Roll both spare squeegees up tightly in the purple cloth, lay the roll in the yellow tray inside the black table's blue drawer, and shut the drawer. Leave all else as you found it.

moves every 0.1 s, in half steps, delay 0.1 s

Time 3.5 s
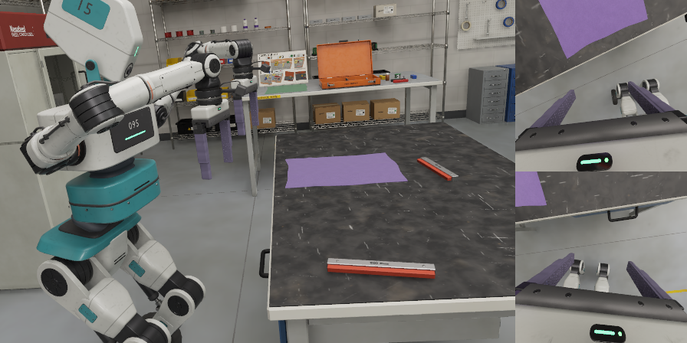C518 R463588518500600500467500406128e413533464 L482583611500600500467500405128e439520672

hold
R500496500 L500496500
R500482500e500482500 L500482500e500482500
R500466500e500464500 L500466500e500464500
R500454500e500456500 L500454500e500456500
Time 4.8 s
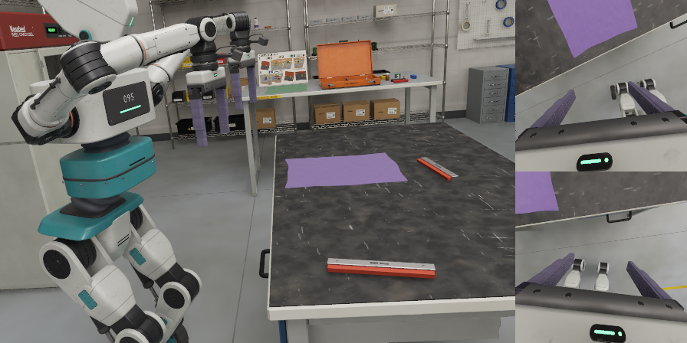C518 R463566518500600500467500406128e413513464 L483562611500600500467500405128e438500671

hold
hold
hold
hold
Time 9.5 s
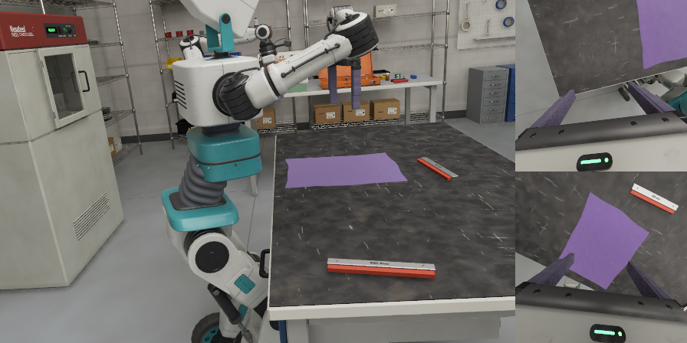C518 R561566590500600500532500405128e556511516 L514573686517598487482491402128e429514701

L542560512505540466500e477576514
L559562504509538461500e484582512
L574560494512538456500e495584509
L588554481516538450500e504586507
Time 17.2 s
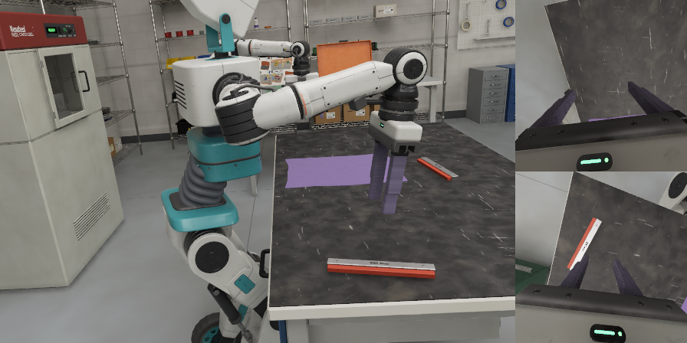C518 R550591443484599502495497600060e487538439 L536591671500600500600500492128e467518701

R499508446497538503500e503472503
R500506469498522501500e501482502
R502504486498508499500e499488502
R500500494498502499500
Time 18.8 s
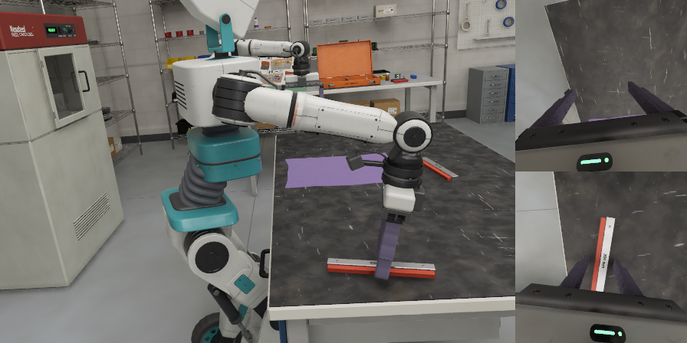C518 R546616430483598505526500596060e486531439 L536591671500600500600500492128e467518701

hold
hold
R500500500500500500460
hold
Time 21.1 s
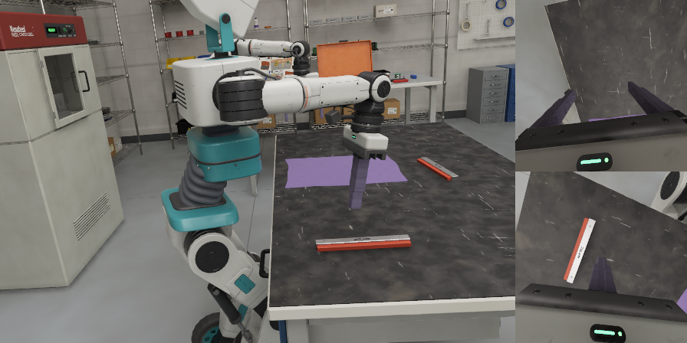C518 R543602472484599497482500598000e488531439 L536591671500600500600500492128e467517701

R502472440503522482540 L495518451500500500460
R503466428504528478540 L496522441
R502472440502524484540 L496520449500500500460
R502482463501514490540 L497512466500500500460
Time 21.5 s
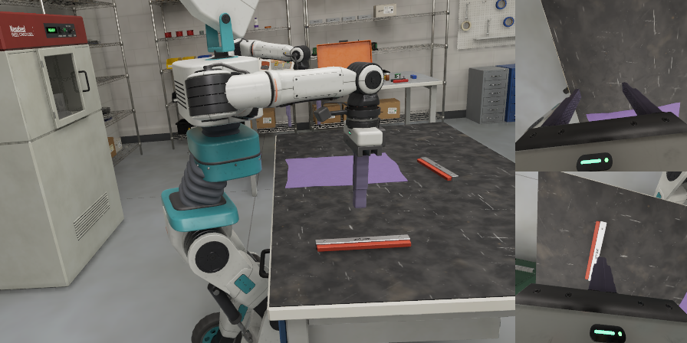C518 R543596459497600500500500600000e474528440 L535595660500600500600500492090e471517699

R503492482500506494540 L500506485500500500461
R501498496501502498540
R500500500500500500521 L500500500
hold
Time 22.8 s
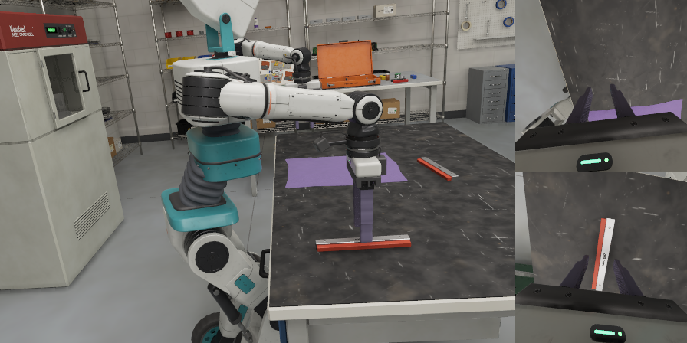C518 R544612455499600500505500600060e472528441 L535596657500600500600500492044e473517698

R500534500499500498460
R502518501501500498460
R502506501500500500460
hold
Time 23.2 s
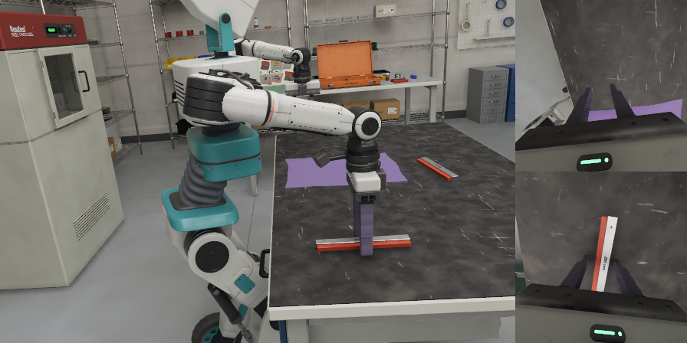C518 R544618455500600500505500600051e473529440 L535596657500600500600500492044e473517698

R500498500500500500460
hold
hold
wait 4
R501478504
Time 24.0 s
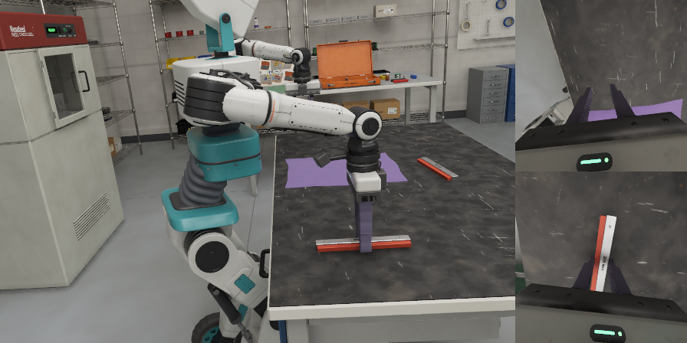C518 R544618455500600500505500600033e473529440 L535596657500600500600500492044e473517698

R499456510
R497440526500496500500
R497432549500492500500e502504501
R495450578499478502500e516508496
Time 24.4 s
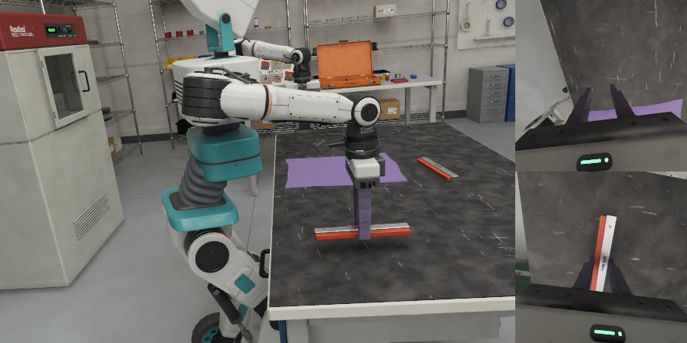C518 R544611457500600500505500600033e472529441 L535596657500600500600500492044e473517698

R492476602499464502500e535510493
R492494612500460500500e550514493
R495502615502462501500
R499506614502462501500
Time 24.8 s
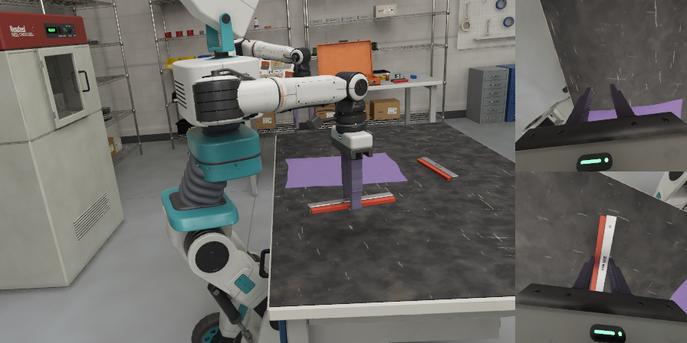C518 R542602479500600499481501598033e479531440 L535596657500600500600500492044e473517698

R504506611502462501500
R510504613502462501500
R515504616502462501500
R510504619502460501500
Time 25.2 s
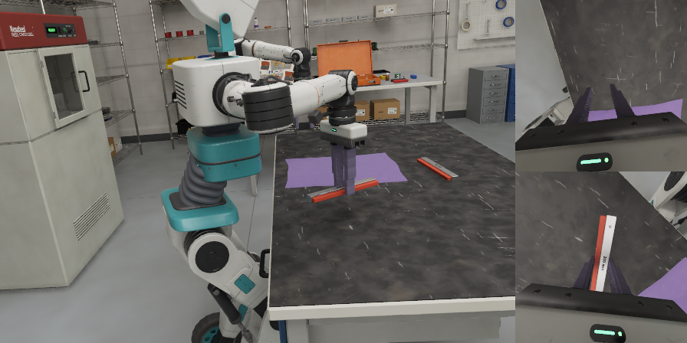C518 R543603500500600499457501590033e503537441 L535596657500600500600500492044e473517698

R499504622502460501500
R485504622502462501500e627540587
R473502619502462501500
R468502614502462501500
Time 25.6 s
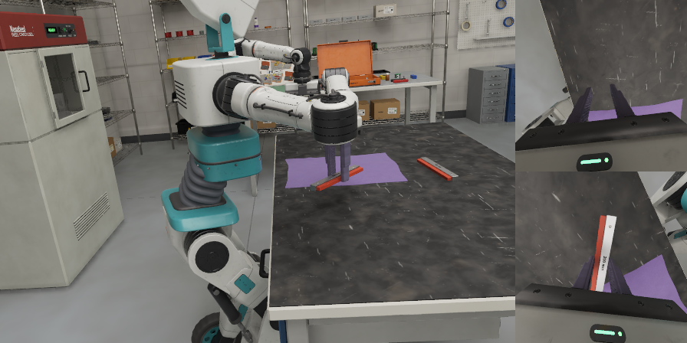C518 R543605530500600499429500570033e534548457 L535596657500600501600500492044e473517698

R469504610502462501500
R480504611502460501500
R487504615502460501500e557490622
R491502614502462501500e543478620
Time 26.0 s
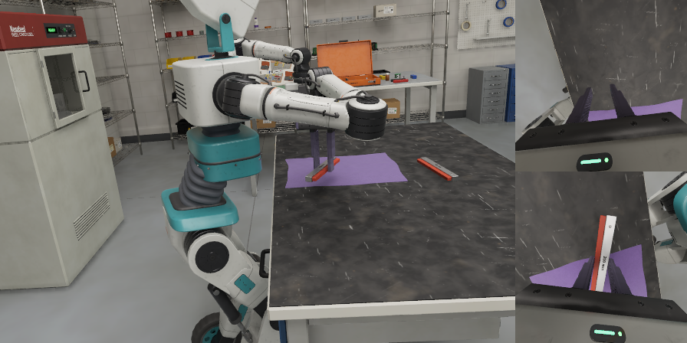C518 R537606555500600499411500546033e554554484 L535596657500600501600500492044e473517698

R494502612502462501500e529488618
R492504604502466501500e517502604
R494502588502470501500e507502587
R497500557502480501500
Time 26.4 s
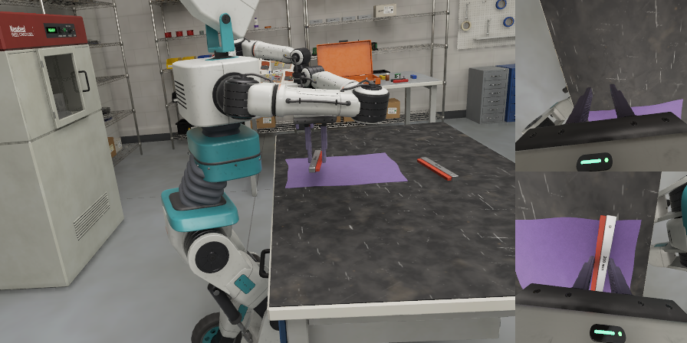C518 R535607580499600498402500520033e561551511 L535596657500600500600500492044e473517698

R498500531502490499500
R500498515502496499500
R499498510502498501500
hold
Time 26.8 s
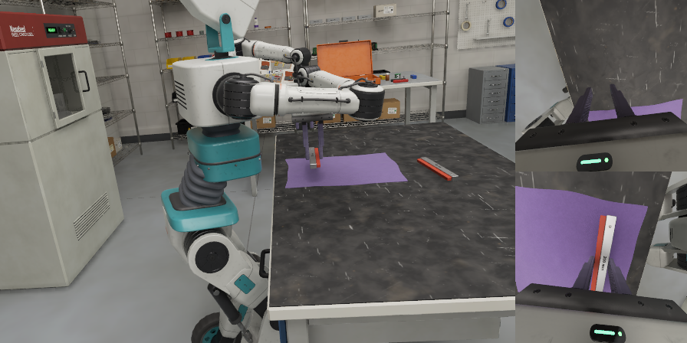C518 R535607588500600499400500509033e561551519 L535596657500600500600500492044e473517698

R499500502
hold
hold
R502514501500498500500
R502528501500496500500
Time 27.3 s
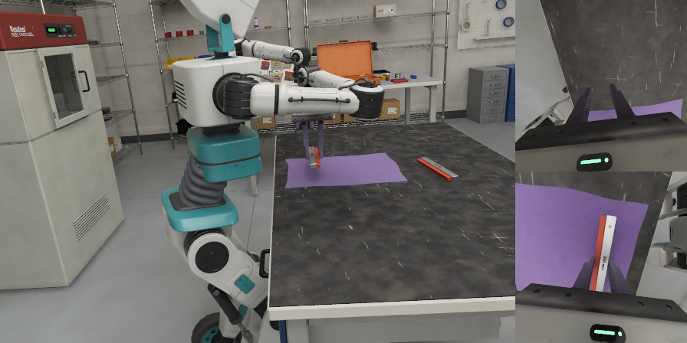C518 R535607589500600500400500509033e561551520 L535596657500600500600500492044e473517698

R502532499
R501530498
R500526500
R500524500500500500517
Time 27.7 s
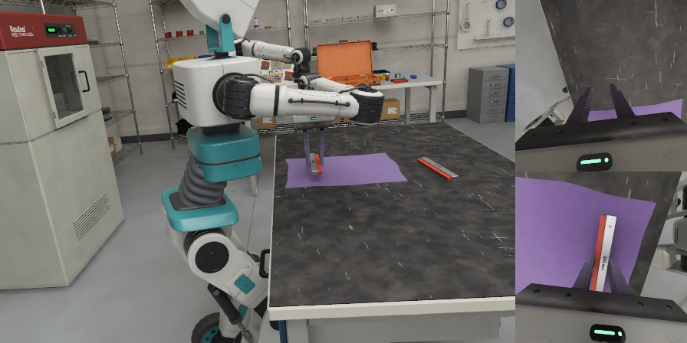C518 R535614589500600500400500507033e561555519 L535596657500600500600500492044e473517698

R501514498
hold
hold
hold
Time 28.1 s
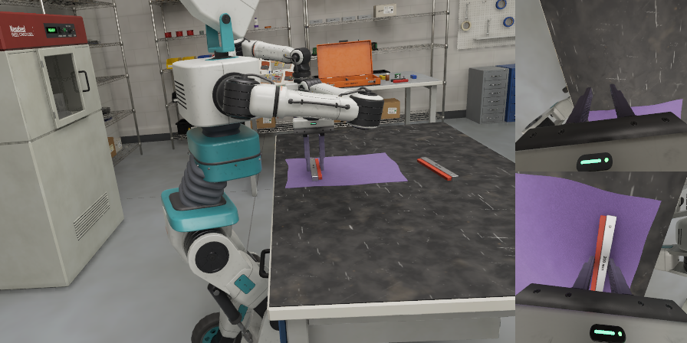C518 R535617589500600500400500507040e560556518 L535596657500600500600500492044e473517698

hold
hold
hold
R500478500
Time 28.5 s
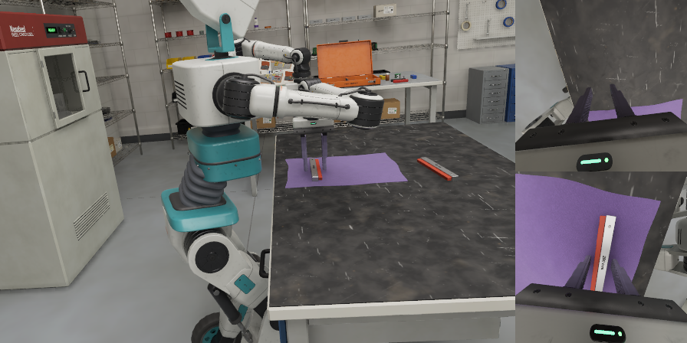C518 R535617589500600500400500507050e560556518 L535596657500600500600500492044e473517698

R505454497500498500510
R534446489502498501500
R566452479504496501500
R593464472506494500500
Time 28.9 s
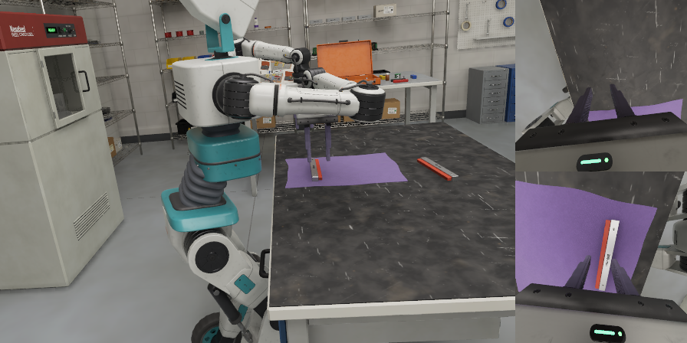C518 R540608587500600501400500506050e561552516 L535596657500600500600500492044e473517698

R607478465506494500500
R612484463506494500500
R613486465506494500500
R613486465504494499500
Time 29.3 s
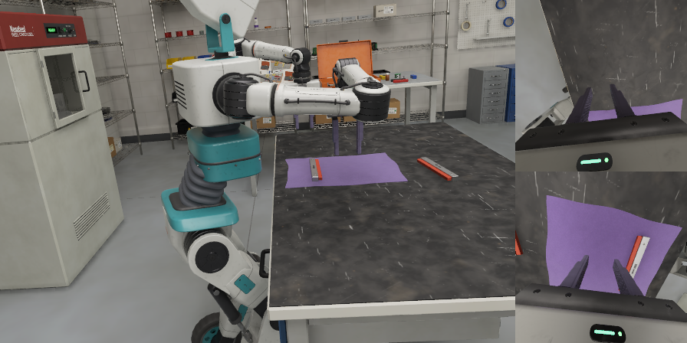C518 R564603580499600506400499501060e560549503 L535596657500600500600500492044e473517698

R612486463505494497500
R612486463507494498500
R613484465507494498500
R613484465505494497500
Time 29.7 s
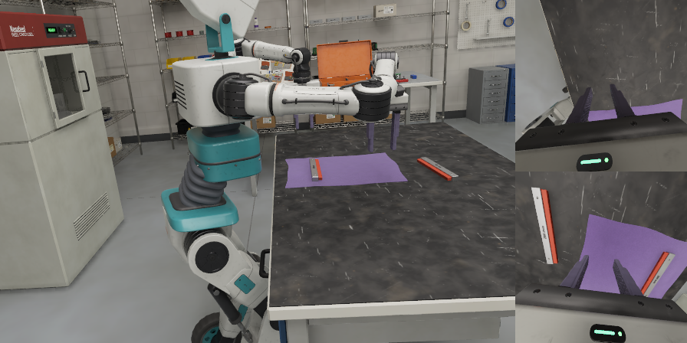C518 R589599571498599511400499496060e559547497 L535596657500600500600500492044e473517698

R613484465504494499500
R611486467506494500500
R604486469507494498500
R581490477
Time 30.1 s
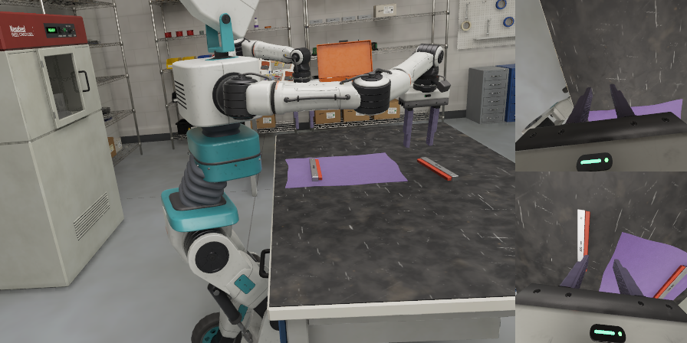C518 R614596563497599516400498492060e560544503 L535596657500600500600500492044e473517698

R556492484501498496500
R533496493501498496500
R518498497
hold
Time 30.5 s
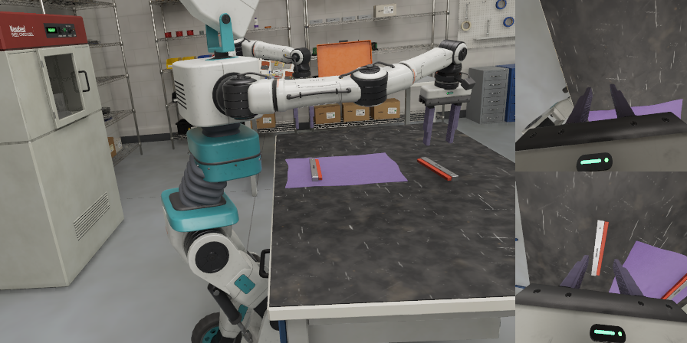C518 R624595560497598518400499490060e562540512 L535596657500600500600500492044e473517698

hold
hold
hold
R501518504
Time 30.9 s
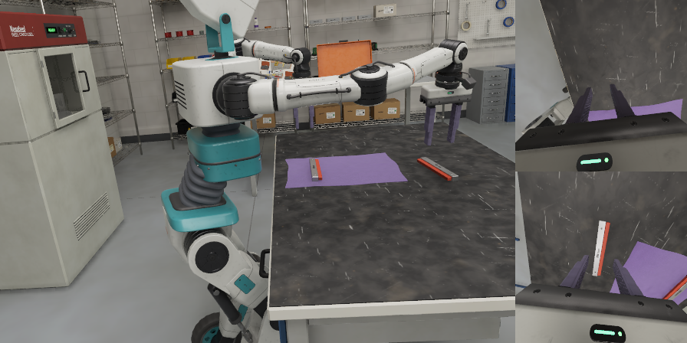C518 R625594560498598517401500490060e562540512 L535596657500600500600500492044e473517698

R502538509
R503558513
R504568516
R503564513
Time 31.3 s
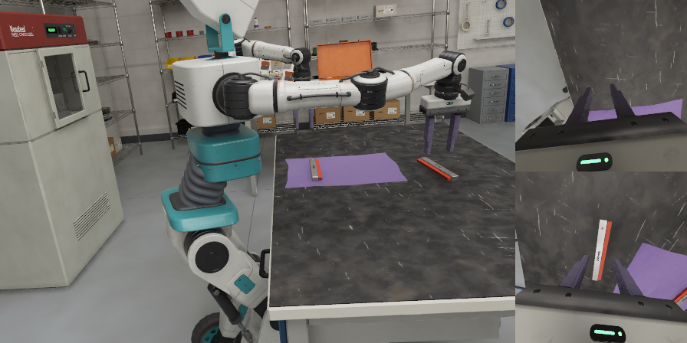C518 R626604562498598517400500490060e562544513 L535596657500600500600500492044e473517698

R499554510
R498544508
R500534506500500500460
R501518504500500500460
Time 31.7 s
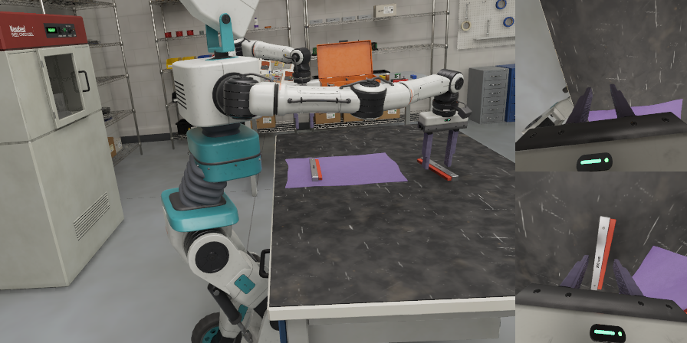C518 R626616564498598517400500490060e561549516 L535596657500600500600500492044e473517698

R501504504500500500460
R499500502500500500460
R499500502500500500490
R499500502500500500490
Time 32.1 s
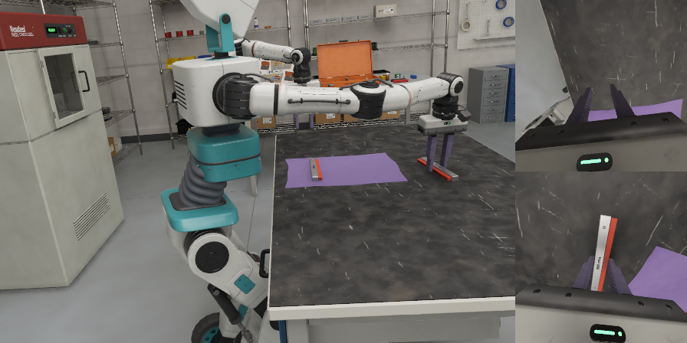C518 R626617565498598517400500490033e561550517 L535596657500600500600500492044e473517698

R499500502500500500490
hold
R500500500
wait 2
R496478501
R489454503
R473434509
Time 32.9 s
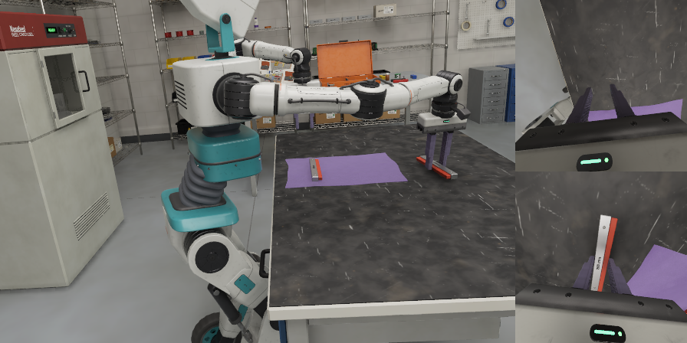C518 R625616565498598517401499490033e561550516 L535596657500600500600500492044e473517698

R450430515500502500500
R425450523500504500500
R401480528499506502500
R390500532501508502500
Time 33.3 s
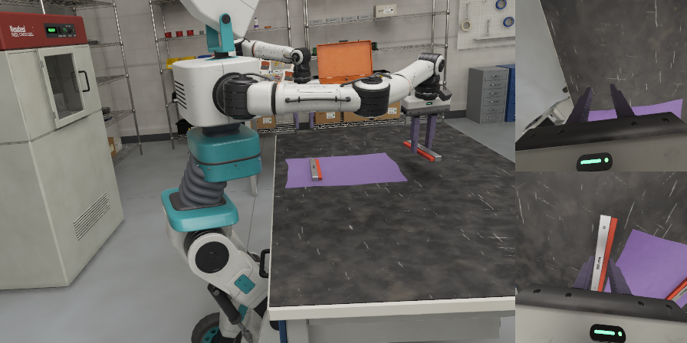C518 R612602569500599517400501492033e561546506 L535596657500600500600500492044e473517698

R387506533501508502500
R385508534501506502500
R383508534499506502500
R385508534499508502500
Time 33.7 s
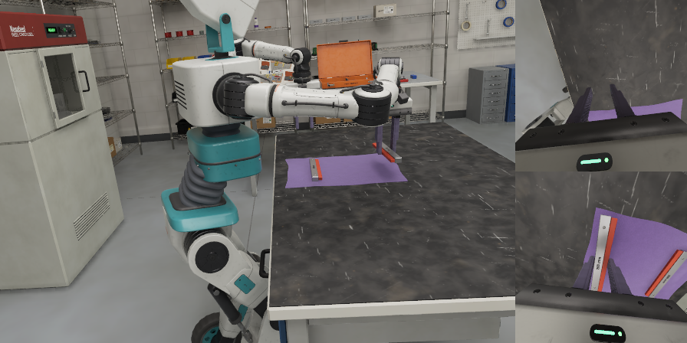C518 R587603576501598517400501498033e559550497 L535596657500600500600500492044e473517698

R384508536501508502500
R384508536501506502500
R389508533499506502500
R407506528499506502500
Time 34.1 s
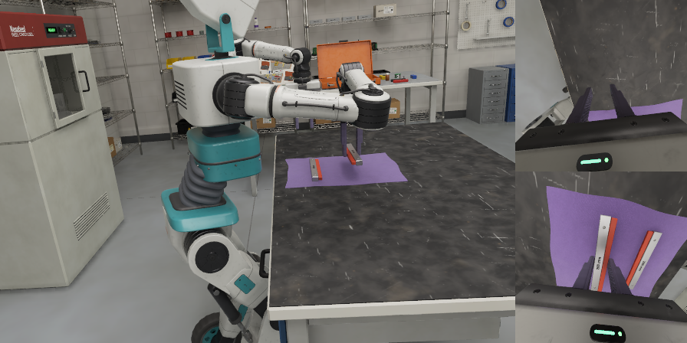C518 R561605584502598517400501504033e559552498 L535596657500600500600500492044e473517698

R428504521501504502500
R454502514501502502500
R479500507
R493500502
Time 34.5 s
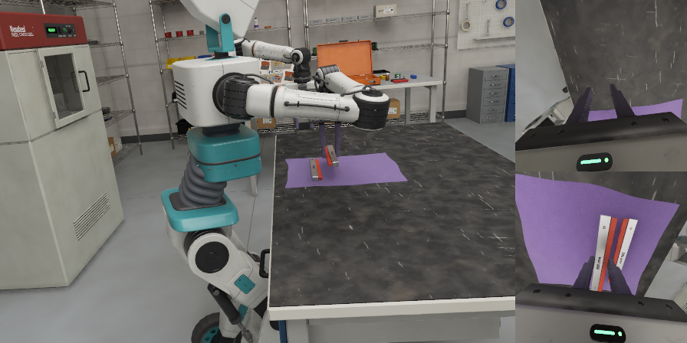C518 R548606588501598518400500507033e560554503 L535596657500600500600500492044e473517698

hold
hold
R502514501
R502528501498502499500
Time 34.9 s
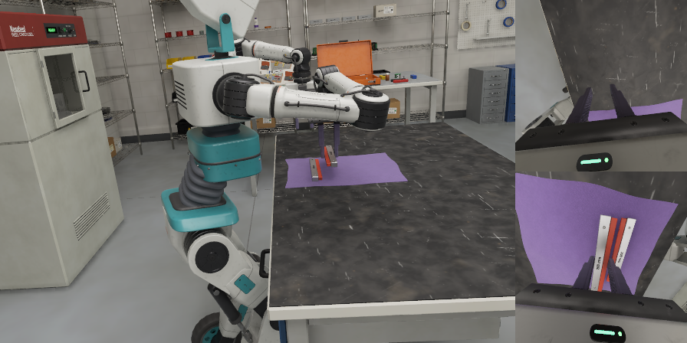C518 R547607588501598518400500507033e560554504 L535596657500600500600500492044e473517698

R502534501
R501532502
R500528500
R500524500500500500510
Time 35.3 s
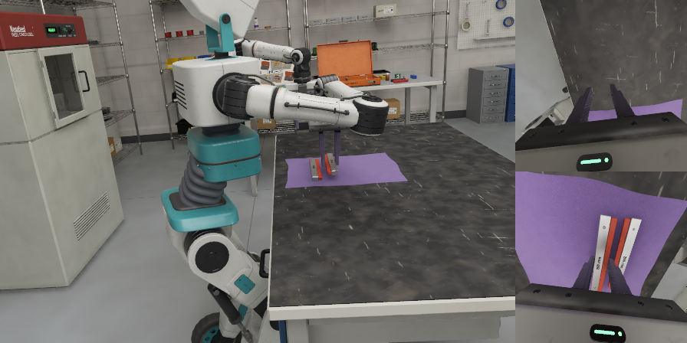C518 R548614588501599517400500508033e559557504 L535596657500600500600500492044e473517698

R499514498500500500507
hold
hold
R501500498
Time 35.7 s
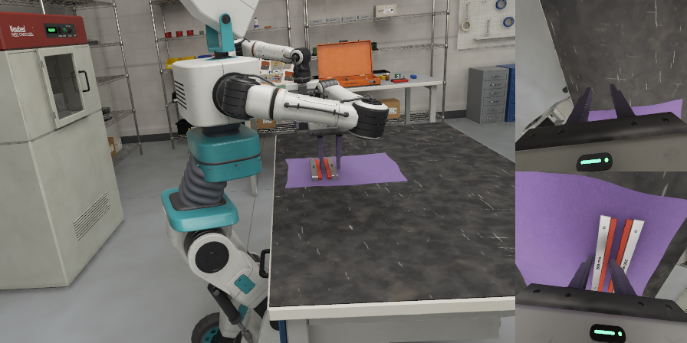C518 R548617588501599517400500508043e559559503 L535596657500600500600500492044e473517698

hold
R500500500
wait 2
R500482500 L490504491500498500500
R496462499500500500504 L476510481500494500500e493494502
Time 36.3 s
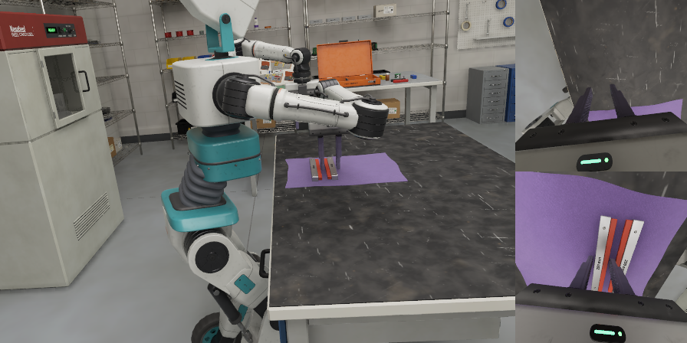C518 R548617588501599517400500508040e559559503 L535596657500600500600500492044e473517698

R476454495496494499500 L457518469500488500500e486494504
R451456489492488500500 L440524456500482500500
R424474481487482501500e507478533 L427528449498480501500
R405494476484476500500e508482546 L426528446498480499500
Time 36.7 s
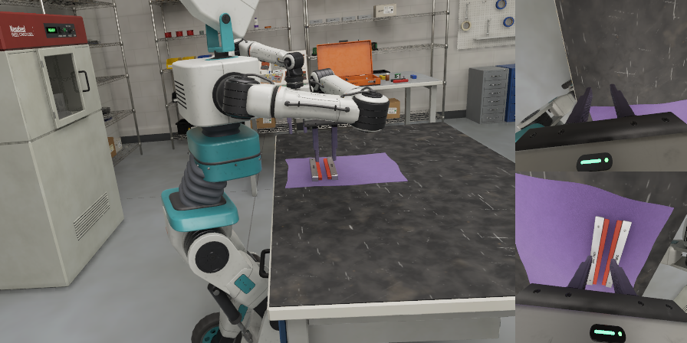C518 R542608587501599514400501503044e560554506 L526600650500600501600500501044e471517699

R405502476484476500500 L431528450500480500500
R419502479485480500500 L441522459499484502500
R444502486489486501500 L461514470498490501500
R467502491494492500500e502484521 L478510483498494501500
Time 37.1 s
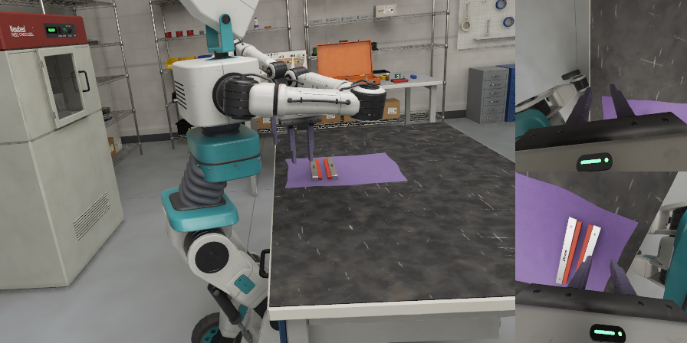C518 R522607582501600503401501486044e561552517 L511606639500600500599500515044e471517699

L491504493
R498500499
R498500501499500502500 L500500500
R499500502
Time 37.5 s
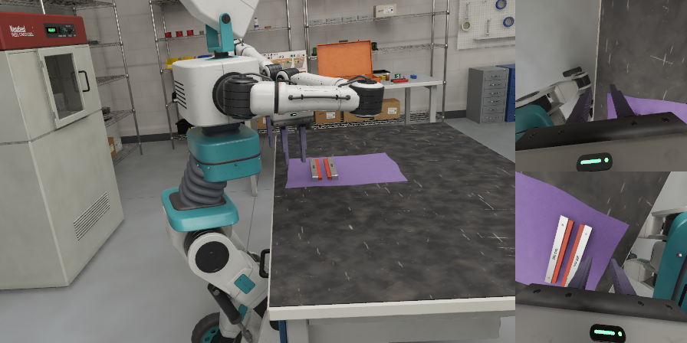C518 R518607580501600500402501483044e561549520 L508607637500600499598500518044e471518699

B500500499
B498500490
B495500473
R499500498 L501500498 B491500456
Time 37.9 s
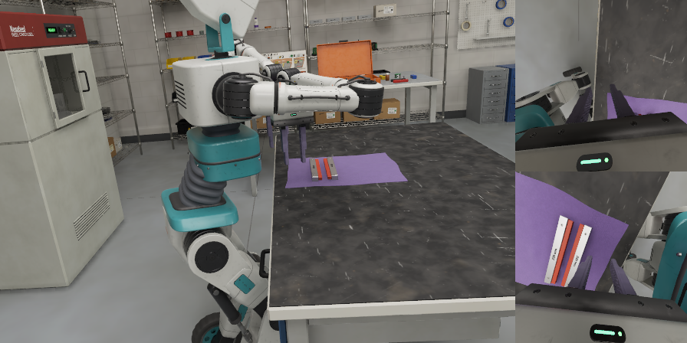C518 R518607580500600500401500484044e560549519 L508607636500600499599500517044e472518699

B489501445
B489501441
R500500500 B490501446
B492500458
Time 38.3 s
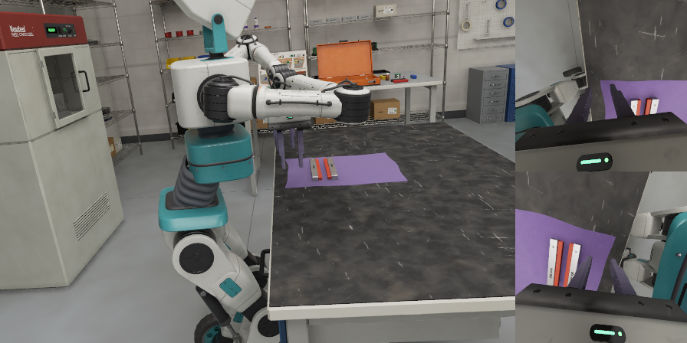C518 R515607568500600500400500499044e547550501 L514607626500600499600500501044e489518693

B495500474
hold
R501500502
L499500502
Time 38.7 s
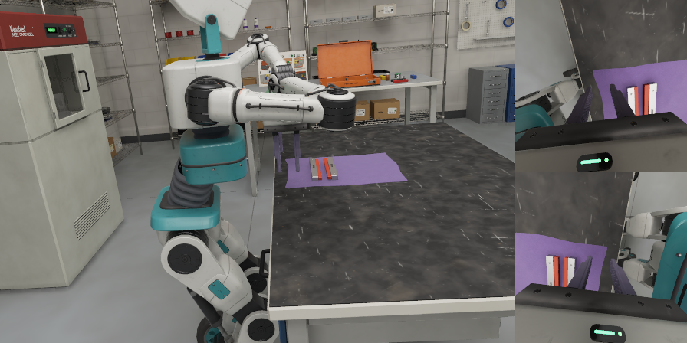C518 R512607562500600500400500508044e538550492 L516607619499600500600500492044e497518689

hold
hold
hold
R501520502500500500509 L502520501501500498509
